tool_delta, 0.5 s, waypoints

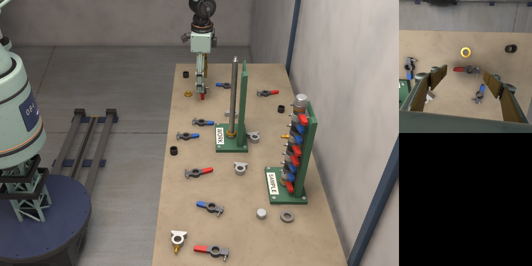R 5 906 1482, -1 100 -2, 12 2 99, 117. Base. Camera 977, 0 63 78, 100 1 0

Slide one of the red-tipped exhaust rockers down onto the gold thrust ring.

R499503547498499499500
